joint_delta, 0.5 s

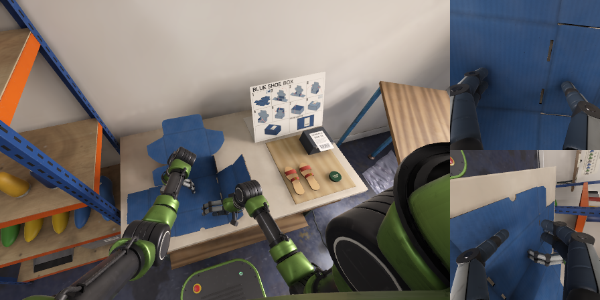R joints -9 -15 100 15 -80 -73, 376 -36 54, 14 82 -56, 9 55 83, 53, tips 0 -36 146, 12 34 147, -12 34 147. L joints -24 24 53 -33 -100 -71, 517 83 17, -15 -1 -99, 3 100 -2, 122, tips 0 71 145, 12 -67 147, -12 -69 145. Torso joints 714. Base. Head -16 56. Camera 96 -20 928, 54 -15 -83, -28 -96 0

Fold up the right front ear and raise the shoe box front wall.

R660508537467409360501t500500500i500500500m500500501 L498516447502512523497t500497500i500501500m500502502 T499 E500500
